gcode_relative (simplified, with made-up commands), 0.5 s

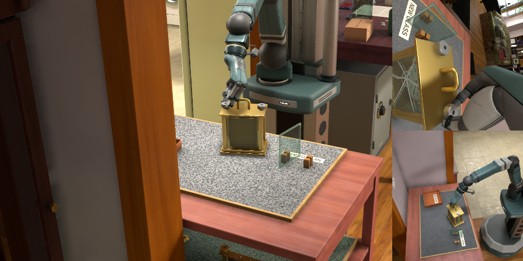R 629 192 162, 31 -34 -89, 58 81 -10, 9, tips 16 29 124, 16 62 125, 7 44 64. Base. Camera 2008 1218 897, -69 -58 -43, -62 78 -5

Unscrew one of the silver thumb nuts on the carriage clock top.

G91 G1 X-0.4 Y-0.1 Z0.0 A-0.2 B-0.5 C0.5 S17.1
M100 (thumb) -0.7 -26.0 6.3
M100 (index) -2.7 23.9 6.2
M100 (middle) 0.0 -0.5 1.5
